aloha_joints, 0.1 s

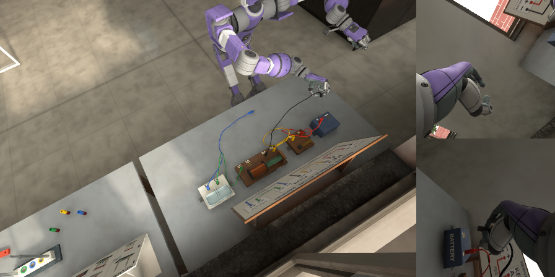R joints 129 11 -116 98 9 -62 66, 636 82 146, 76 -20 -62, 51 77 38, 2, tips 18 34 106, 19 57 107, 6 45 63, -10 43 56. L joints 148 85 -114 130 26 -60 51, 547 370 243, 49 40 -77, -87 16 -47, 13, tips 17 -27 106, 17 -68 108, 6 -43 74, -10 -40 66. Torso joints 353. Base. Camera 1057 -681 1158, -45 12 -88, 46 88 -12
[2.578, 1.488, -1.987, 2.262, 0.449, -1.044, 0.885, 0.14, 0.017, -0.027, 0.106, 0.017, -0.068, 0.108, 0.006, -0.043, 0.074, -0.010, -0.040, 0.066, 2.245, 0.193, -2.025, 1.719, 0.151, -1.090, 1.145, 0.02, 0.018, 0.034, 0.106, 0.019, 0.057, 0.107, 0.006, 0.045, 0.063, -0.010, 0.043, 0.056, 0.353, 0.000, 0.000, 0.000]

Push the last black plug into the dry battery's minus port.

[2.576, 1.488, -1.988, 2.262, 0.446, -1.044, 0.887, 0.14, 0.017, -0.026, 0.107, 0.017, -0.068, 0.108, 0.006, -0.043, 0.074, -0.010, -0.041, 0.065, 2.246, 0.178, -2.041, 1.581, 0.199, -0.919, 0.952, 0.00, 0.018, 0.041, 0.102, 0.020, 0.049, 0.103, 0.006, 0.045, 0.063, -0.010, 0.042, 0.056, 0.354, 0.000, 0.000, 0.000]
